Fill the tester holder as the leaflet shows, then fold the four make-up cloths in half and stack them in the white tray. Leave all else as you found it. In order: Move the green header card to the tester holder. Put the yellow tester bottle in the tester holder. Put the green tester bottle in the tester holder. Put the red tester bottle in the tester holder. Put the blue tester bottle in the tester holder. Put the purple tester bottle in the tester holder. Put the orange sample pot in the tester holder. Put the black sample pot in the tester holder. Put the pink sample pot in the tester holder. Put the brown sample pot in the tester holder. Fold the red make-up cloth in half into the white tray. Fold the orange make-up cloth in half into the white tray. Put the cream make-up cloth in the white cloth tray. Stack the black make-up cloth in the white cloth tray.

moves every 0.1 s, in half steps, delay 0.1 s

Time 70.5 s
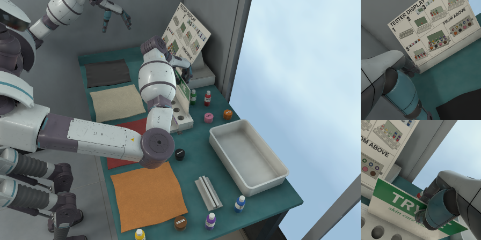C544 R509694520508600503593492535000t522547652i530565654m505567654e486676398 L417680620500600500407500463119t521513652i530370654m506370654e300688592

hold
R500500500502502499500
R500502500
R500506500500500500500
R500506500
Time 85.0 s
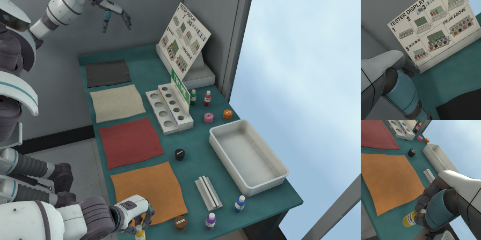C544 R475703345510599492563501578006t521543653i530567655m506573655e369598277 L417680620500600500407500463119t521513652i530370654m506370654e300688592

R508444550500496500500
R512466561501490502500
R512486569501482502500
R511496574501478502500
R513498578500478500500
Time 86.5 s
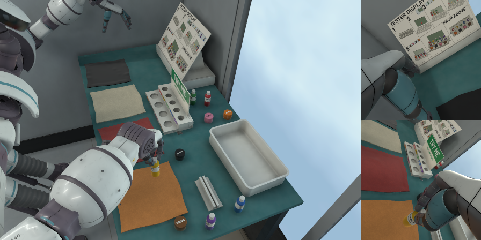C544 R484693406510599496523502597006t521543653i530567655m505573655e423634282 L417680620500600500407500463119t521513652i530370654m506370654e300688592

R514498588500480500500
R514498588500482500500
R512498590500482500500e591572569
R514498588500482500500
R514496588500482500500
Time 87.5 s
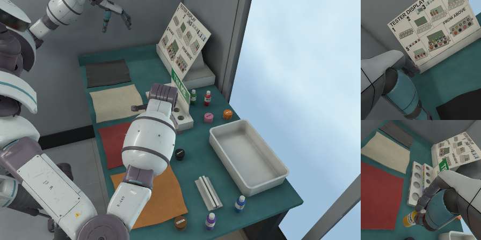C544 R491692451509600499489502599006t521543653i530567655m505573655e465667321 L417680620500600500407500463119t521513652i530370654m506370654e300688592

R511498586500480500500
R511496586500474500500
R511498586501470502500
R510500585501474502500
R509500587500482500500
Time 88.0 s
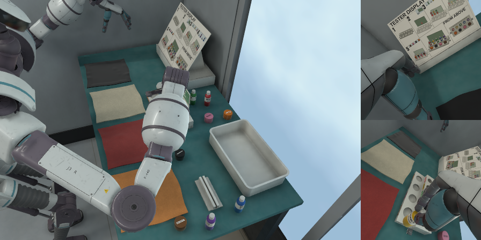C544 R494692473508600501467501595006t521543653i530567655m505572655e478672345 L417680620500600500407500463119t521513652i530370654m506370654e300688592

R507500588
R505500588e527500584
R501500587e523496579
R499502588502500499500
R499502588
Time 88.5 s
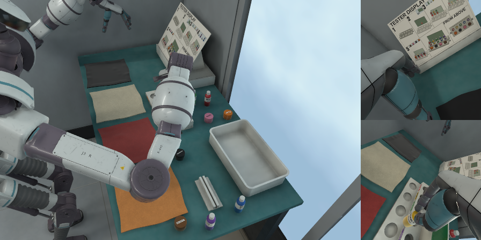C544 R495692496508600501464502593006t521543653i530567655m505572655e485672368 L417680620500600500407500463119t521513652i530370654m506370654e300688592

R497504588
R495504589
R493504588
R493502588e506494582
R492506586i500493497m501493496e504492576
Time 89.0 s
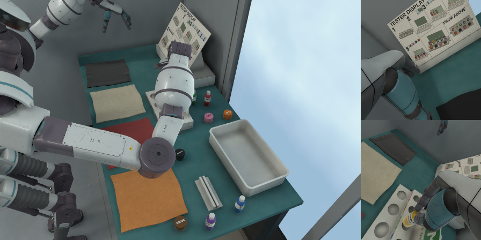C544 R494693519507600501464502593006t521543653i530567655m505572655e487672389 L417680620500600500407500463119t521513652i530370654m506370654e300688592

R494520573
R495532554
R498538528
R498534509
R502520499
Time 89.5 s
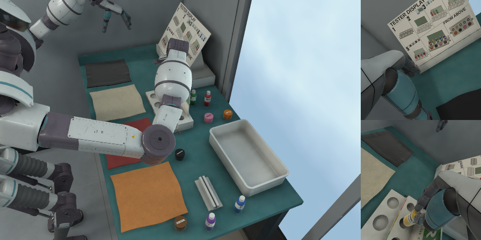C544 R493700531508600501464502593006t522543653i530567654m506572654e486675400 L417680620500600500407500463119t521513652i530370654m506370654e300688592

R501508498
hold
hold
hold
R498502494502500501500
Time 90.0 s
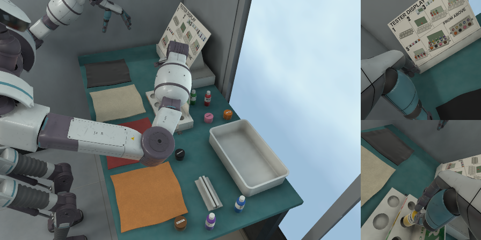C544 R493701531508600502464501593006t522543653i530567654m506572654e486675399 L417680620500600500407500463119t521513652i530370654m506370654e300688592

R497504490505500503500
R497506490
R499504496
R498504501
hold
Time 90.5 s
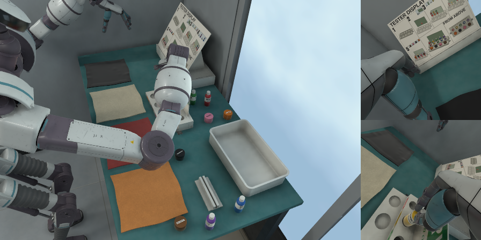C544 R492703529507600504464499593006t522543653i530567654m506572654e485677397 L417680620500600500407500463119t521513652i530370654m506370654e300688592

R498504501
R500504500
R500506500
R500508500
R500510500
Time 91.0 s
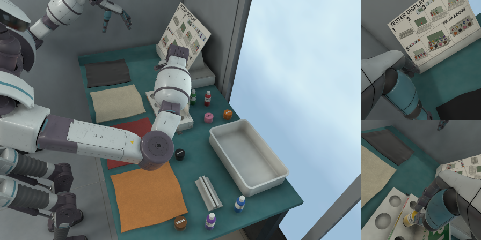C544 R492704529507600504464499593006t522543653i530567654m506572654e485678397 L417680620500600500407500463119t521513652i530370654m506370654e300688592

R500510500
R500508500
R500510500
R500510500502500499500
R500510500
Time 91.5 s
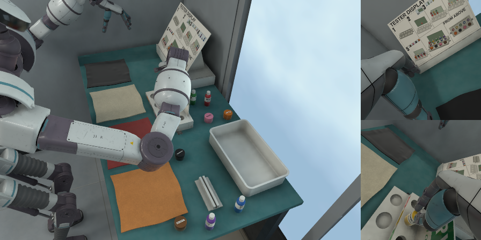C544 R492707529507600504464499593006t522543653i530567654m506572654e485680396 L417680620500600500407500463119t521513652i530370654m506370654e300688592

R500508500
R500508500
R500508500
R500508500
R500512500
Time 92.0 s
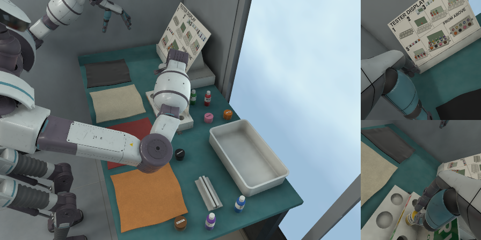C544 R492708529507600505464498593006t522543653i530566654m506572654e484681396 L417680620500600500407500463119t521513652i530370654m506370654e300688592

R500500500
hold
hold
hold
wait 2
Rt501511497i499496499m501494498
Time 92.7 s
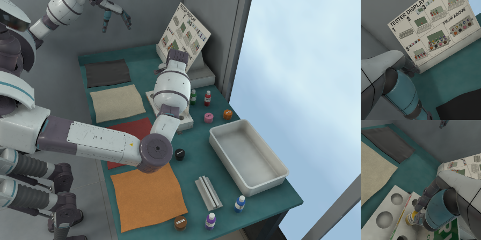C544 R492708529507600505464498593006t522543653i530567654m506573654e484681396 L417680620500600500407500463119t521513652i530370654m506370654e300688592

Rt500504499i500499499m500498499
Rt500499500i500500499m500501500
Ri500501500
Rt500499500
Rt500499500i500501500m500501500
Rt500497500i500503500m500503500
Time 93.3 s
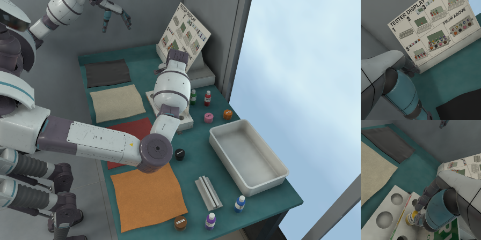C544 R492708529507600505464498593010t521541653i530568654m505575654e484681396 L417680620500600500407500463119t521513652i530370654m506370654e300688592

Rt500493500i500510500m500507500
Rt500492500i500516500m500510500
Rt500495500i500512500m500507500
Ri500506500m500502500
hold
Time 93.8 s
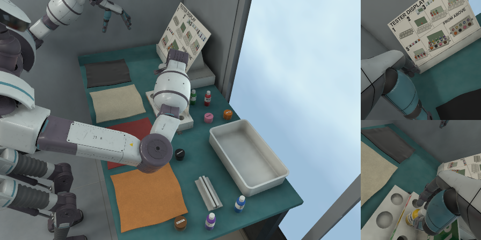C544 R492708529507600505464498593029t521534653i530583654m505583654e484681396 L417680620500600500407500463119t521513652i530370654m506370654e300688592

Rm500498500
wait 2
R499488498t500496500i499503500m500504500
R499474498t500494500i499506500m500506500
R498458499499500498500
R498448501i500503500
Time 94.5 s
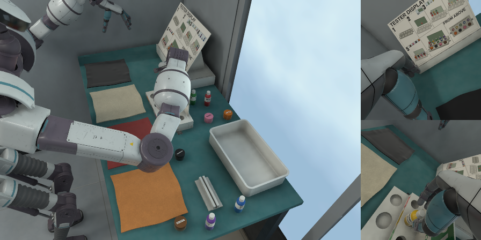C544 R492702529508600505464499593039t521528653i529588654m505588654e485679396 L417680620500600500407500463119t521513652i530370654m506370654e300688592

R496436501499500496500
R496430499
R496426499499498498500
R499428498499498498500e513456509
R515432500
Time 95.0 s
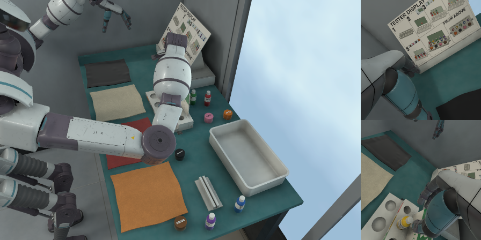C544 R491686529510599504463500593040t521528653i530588654m505588654e488670398 L417680620500600500407500463119t521513652i530370654m506370654e300688592

R530440497499500498500
R549460498499500498500
R564480498
R572496497
R574500497
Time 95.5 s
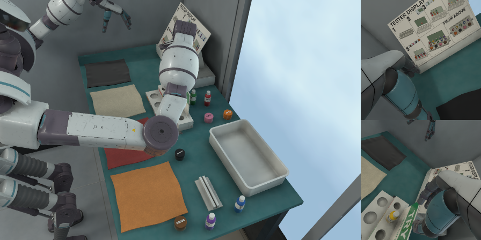C544 R504677528511599504463500593040t521528653i530588654m505588654e489663401 L417680620500600500407500463119t521513652i530370654m506370654e300688592

R574500497
R573500499e502482514
R568510498e502486514
R562526498e499496511
R543550498
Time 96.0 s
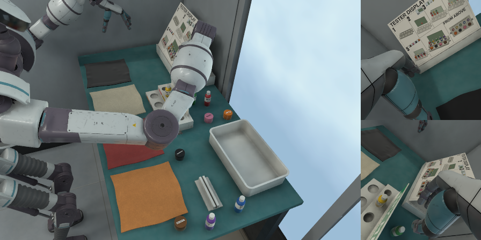C544 R522680528511599504463500593040t521528653i530588654m505588654e490660405 L417680620500600500407500463119t521513652i530370654m506370654e300688592

R525562499
R508574500
R502572499
R499568498
R499560498
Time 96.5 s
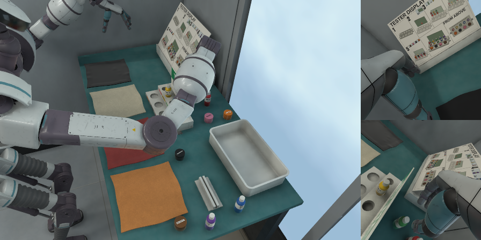C544 R525698528511599504463500593040t521528653i530588654m505588654e487669404 L417680620500600500407500463119t521513652i530370654m506370654e300688592

R500548500
R500534500
R500516500e501502496
R500506500
hold
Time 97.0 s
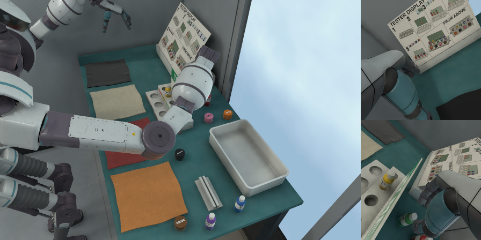C544 R526704528511599504463500593040t521528653i530588654m505588654e487672403 L417680620500600500407500463119t521513652i530370654m506370654e300688592

hold
R500504500t500503500i500499500m500498500
R500510500t500505500i500496500m500495500
R498516501
R499520502t500501500i500499500m501500500
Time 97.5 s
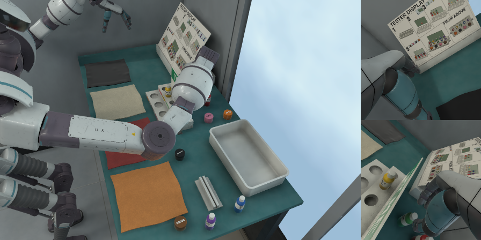C544 R525706528511599504463500593033t521532653i530585654m505584654e486673403 L417680620500600500407500463119t521513652i530370654m506370654e300688592

R499522502t500504499i500499500m500499500
R501524502t500501500
R501526502t500502500m500499500
R499526502t501506499i500496499m500497499
R498524501t500499500i500499500m500499500
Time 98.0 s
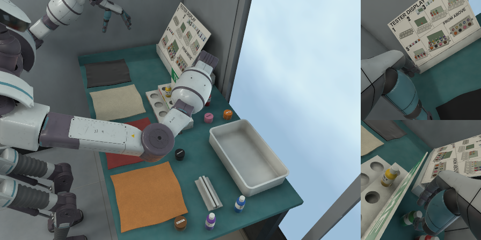C544 R525712528511599504463500593028t522535653i530584654m506583654e485676404 L417680620500600500407500463119t521513652i530370654m506370654e300688592

R500522500
R500516500m500501501
R500512500
R500506500
hold
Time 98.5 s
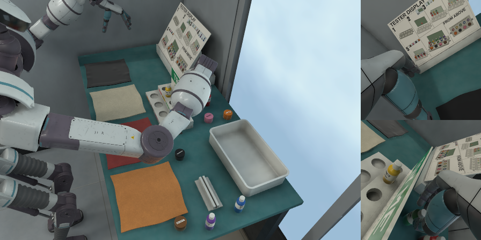C544 R525716528511599504463500593030t521533653i530583654m506583655e485678404 L417680620500600500407500463119t521513652i530370654m506370654e300688592

hold
Rt500501500i500499500m500497499
Rt500505500i500496500m500494499
Rm500494500
Rt500504500i500496500m500496500
Rt500504500i500496500m500496500
Ri500496500m500495500
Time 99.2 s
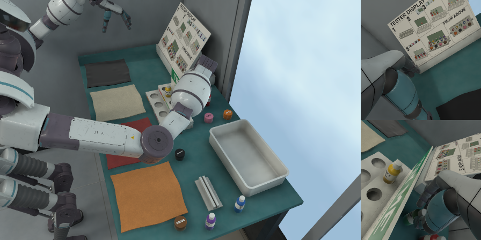C544 R525716528511599504463500593020t521538653i530579654m506577654e485678404 L417680620500600500407500463119t521513652i530370654m506370654e300688592

Rt500503500i500496500m500495500
Rt500504500i500496500m500495500
Rt500499500i500496500m501500500
Ri500496500m500501500
Ri500496500
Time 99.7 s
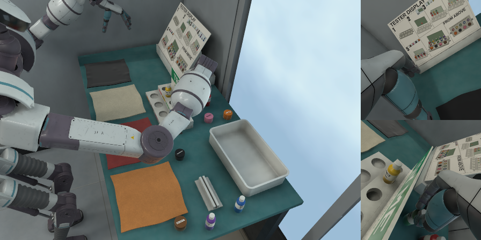C544 R525716528511599504463500593013t522540653i529573654m506573655e485678404 L417680620500600500407500463119t521513652i530370654m506370654e300688592

Ri500495500
Ri500495500
Ri500495500
Rt500504499i500499499m500498499
Rt500508498i500497498m500497498
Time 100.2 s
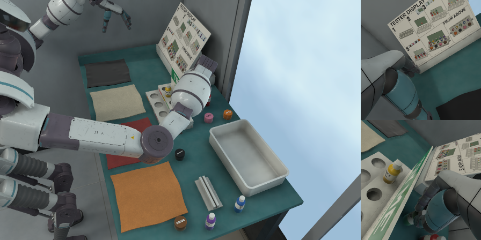C544 R525716528511599504463500593012t521538653i530567655m506574655e485678404 L417680620500600500407500463119t521513652i530370654m506370654e300688592

Rm500497499
hold
Rt500506499i500497499m501496499
Rt500507498
Rt500508498i500497499
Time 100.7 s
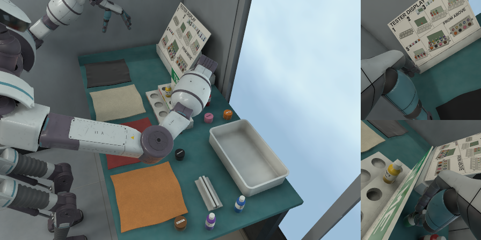C544 R525716528511599504463500593007t522542653i530566653m506573655e485678404 L417680620500600500407500463119t521513652i530370654m506370654e300688592

Rt500509498i500496499m500494498
R500496500
R500492500
R500486500t500509497i500496498m501493497
R500482500t500510497i500496499m501492497
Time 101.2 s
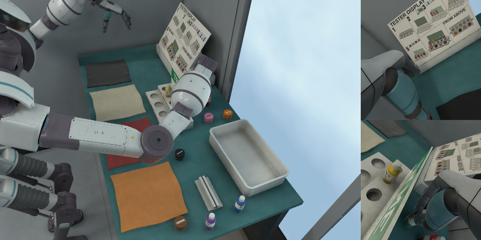C544 R525715528511599504463500593005t522543653i530564653m505573655e485678404 L417680620500600500407500463119t521513652i530370654m506370654e300688592

R500478500
R500478500t500510497
R500482500t500511497
R500488500m500491496
R500494500t500512496i499496498
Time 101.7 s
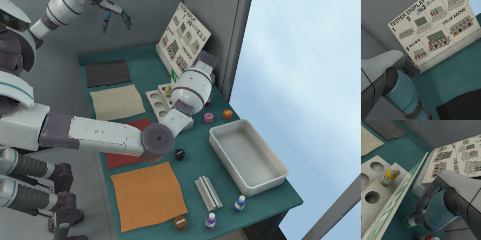C544 R525710528511599504463500593004t522543653i530563653m506573655e485676404 L417680620500600500407500463119t521513652i530370654m506370654e300688592

Rt500512496
hold
Rm501490496
R500498500
R500488500
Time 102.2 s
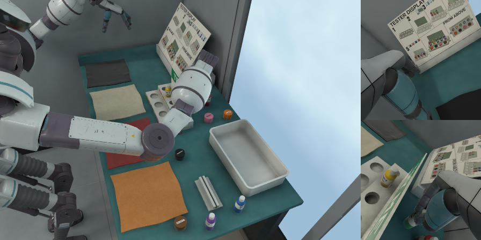C544 R525710528511599504463500593004t522544653i530563653m505572655e486676404 L417680620500600500407500463119t521513652i530370654m506370654e300688592

R500474500502502501500e505484496
R500456500
R501442498503500503500
R501432498503500503500
R502426499503500503500
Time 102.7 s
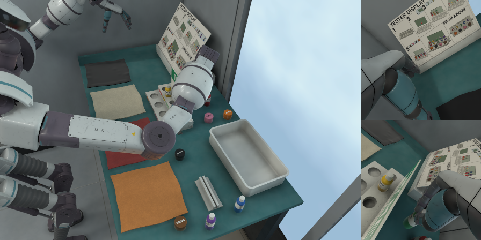C544 R525700528510599506464498593004t522543653i529563653m505572655e487670403 L417680620500600500407500463119t521513652i530370654m506370654e300688592

R500424500503500503500t499512496i500497499
R500422500503500503500
R502422499503500503500e510460505
R502422499503500503500e510456505
R501422498503500503500
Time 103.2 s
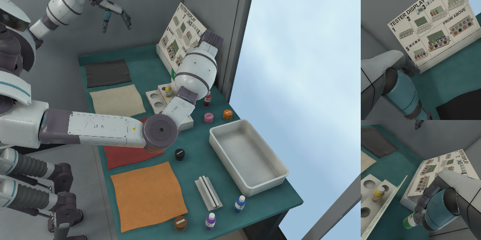C544 R525680528507599509464494593004t522544652i530563653m505572655e489661405 L417680620500600500407500463119t521513652i530370654m506370654e300688592

R498424499503500503500
R485430492503500503500t498512497m501489495
R469438486
R451462477501500502500
R439482470e503508455
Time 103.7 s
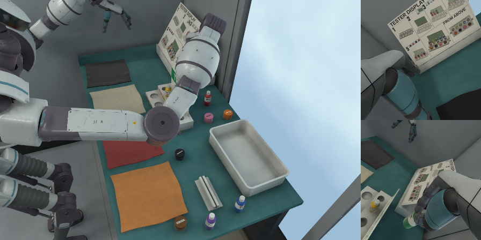C544 R521663526505599511464491593003t522543653i530562653m505572655e491656402 L417680620500600500407500463119t521513652i530370654m506370654e300688592

R432498466t498512496i500498500e501516448
R430500467e499516448
R430502469501500502500
R431506471
R442526473
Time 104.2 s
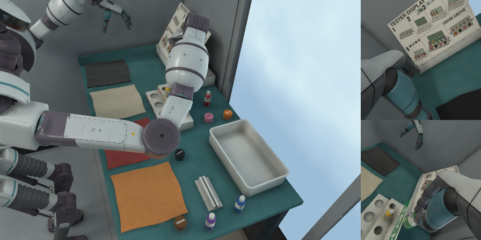C544 R504662518505599511464491593003t522544653i530562654m505572655e490660390 L417680620500600500407500463119t521513652i530370654m506370654e300688592

R456548480
R480568489
R495574497
R502578501
R502578501e490534486
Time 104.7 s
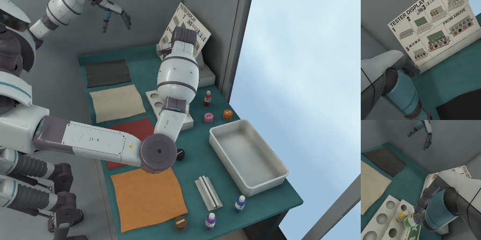C544 R496676514505599511464491593003t522544653i530562654m505572655e488671384 L417680620500600500407500463119t521513652i530370654m506370654e300688592

R502578501
R502574501
R502570501
R501564502
R500550500
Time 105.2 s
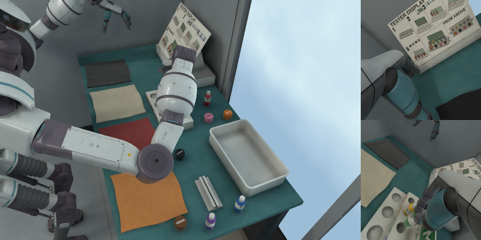C544 R497695515504599511464491593003t522544653i530562654m505572655e485679382 L417680620500600500407500463119t521513652i530370654m506370654e300688592

R500536500
R500516500
R500506500
hold
R500500500
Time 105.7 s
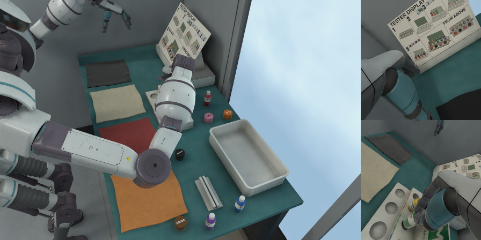C544 R497702515504599511464491593003t522544653i530562654m505572655e484682381 L417680620500600500407500463119t521513652i530370654m506370654e300688592

Rt497512496i500499499m502489494
R500502500499500498500
R500506500
R500506500499500498500
R498506501t497512496m500489495
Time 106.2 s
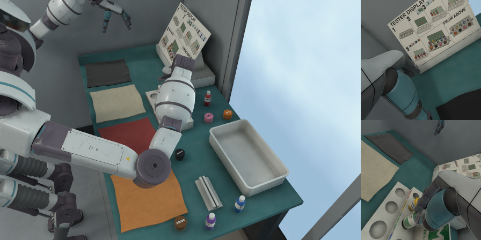C544 R497703515505599511464492593004t522544653i530562653m506573655e483682381 L417680620500600500407500463119t521513652i530370654m506370654e300688592

R500504500
R500504500
R500504500m501488494
R500504500
R500506500
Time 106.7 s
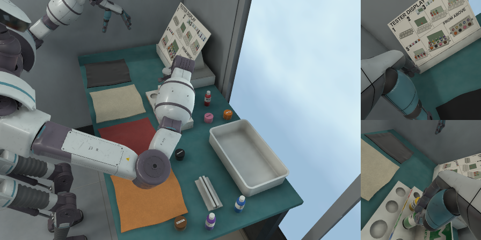C544 R497704515506599511464492593003t521544653i530562653m505573655e483683381 L417680620500600500407500463119t521513652i530370654m506370654e300688592

R500508500
R500510500
R500510500
R500508500
R500508500
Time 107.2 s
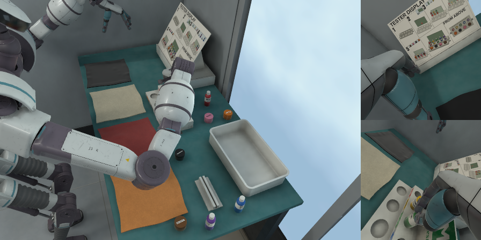C544 R497706515506599511464492593003t522544653i530562653m505573655e483684381 L417680620500600500407500463119t521513652i530370654m506370654e300688592

R500508500
R500510500
R500510500
R500510500
R498510501
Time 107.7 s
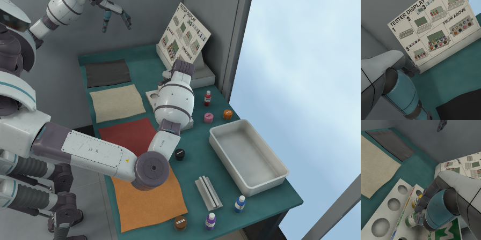C544 R497709515506599511464492593003t522544653i530562653m505573655e482685381 L417680620500600500407500463119t521513652i530370654m506370654e300688592

R498510501e500498500
R500500500m502489495
hold
hold
hold
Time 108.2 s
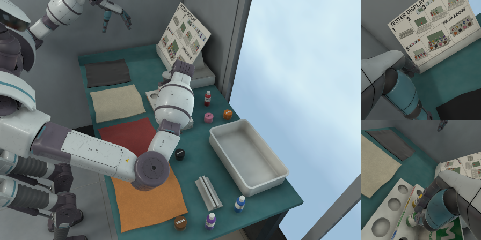C544 R497709515506599511464492593003t521544653i530562653m506573655e482685380 L417680620500600500407500463119t521513652i530370654m506370654e300688592

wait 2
Rt498510497m500491496
Rt499504499m500496499
Rt500499500i500501500m501500500
Rm501501500
Rt500499500
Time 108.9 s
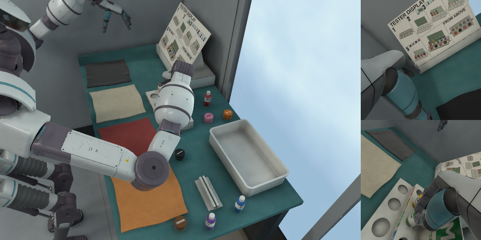C544 R497709515506599511464492593006t521543653i530562653m506575656e482685380 L417680620500600500407500463119t521513652i530370654m506370654e300688592

Rt500499500i500502500m500500499
Rt500498500i500504500m500502499
Rt500494500i500510501m500505499
Rt500491500i500519501m500509499
Ri500516501m500507500
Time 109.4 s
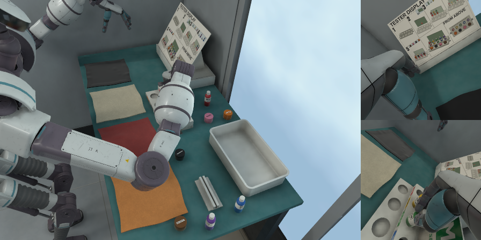C544 R497709515506599511464492593015t521539653i530569653m506579655e482685380 L417680620500600500407500463119t521513652i530370654m506370654e300688592

Rt500497500i500510501m500502500
hold
hold
hold
R498488499t500497500i500502500m500503500
